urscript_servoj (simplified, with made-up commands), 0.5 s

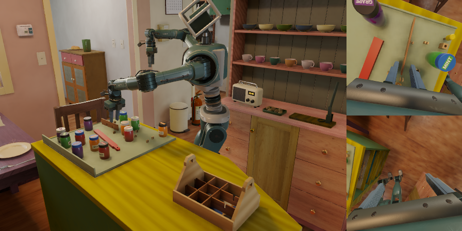R joints 139 62 -123 109 -67 94 -138, 399 -310 302, 0 0 -100, 0 -100 0, 110. L joints 85 42 -100 89 85 -65 12, 536 193 72, 16 -13 -98, -59 -81 1, 30. Torso joints 474. Base. Camera 54 1612 624, 9 -93 -34, -100 -10 -1
right: servoj([2.4229, 1.0815, -2.1519, 1.9098, -1.1610, 1.6356, -2.4138])
right: rq_move(0)
left: servoj([1.4908, 0.7355, -1.7469, 1.5569, 1.4780, -1.1380, 0.2134])
left: rq_move(186)
set_torso([0.474])
set_base([0.000, 0.000, 0.0000])

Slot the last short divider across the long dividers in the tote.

left: servoj([1.4649, 0.7360, -1.7535, 1.5546, 1.4500, -1.1071, 0.2191])
left: rq_move(192)
